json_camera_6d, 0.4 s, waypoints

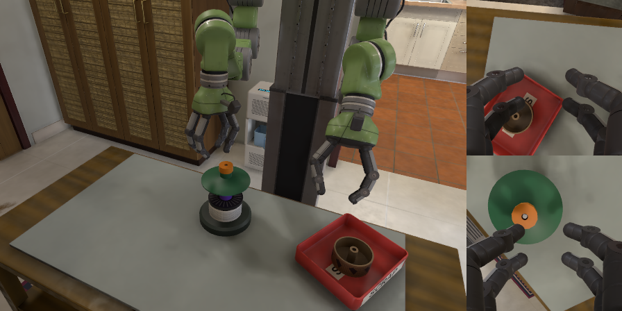R -49 -19 753, -5 89 44, -79 24 -56, 40, tips 18 -28 147, 18 28 147, -18 28 147, -18 -28 147. L 198 69 599, -23 97 -1, -93 -22 29, 43, tips 18 30 147, 18 -29 147, -18 -30 146, -18 29 146. Base. Camera 1467, 2 -84 -54
{"right": {"position": [-0.049, -0.019, 0.753], "rotation": [0.608, 0.380, -0.697, -0.792, 0.236, -0.563], "gripper": 0.040, "thumb": [0.018, -0.028, 0.147], "index": [0.018, 0.028, 0.147], "middle": [-0.018, 0.028, 0.147], "ring": [-0.018, -0.028, 0.147]}, "left": {"position": [0.198, 0.069, 0.599], "rotation": [-0.282, -0.072, -0.957, -0.931, -0.220, 0.291], "gripper": 0.043, "thumb": [0.018, 0.030, 0.147], "index": [0.018, -0.029, 0.147], "middle": [-0.018, -0.030, 0.146], "ring": [-0.018, 0.029, 0.146]}, "base": [0.000, 0.000, 0.000]}

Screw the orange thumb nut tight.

{"right": {"position": [-0.120, -0.039, 0.759], "rotation": [0.499, 0.271, -0.824, -0.858, 0.018, -0.513], "gripper": 0.040, "thumb": [0.018, -0.028, 0.147], "index": [0.018, 0.028, 0.147], "middle": [-0.018, 0.028, 0.147], "ring": [-0.018, -0.028, 0.147]}, "left": {"position": [0.196, 0.068, 0.599], "rotation": [-0.286, -0.076, -0.955, -0.931, -0.213, 0.296], "gripper": 0.044, "thumb": [0.019, 0.030, 0.146], "index": [0.018, -0.030, 0.147], "middle": [-0.018, -0.030, 0.146], "ring": [-0.018, 0.030, 0.146]}, "base": [0.000, 0.000, 0.000]}
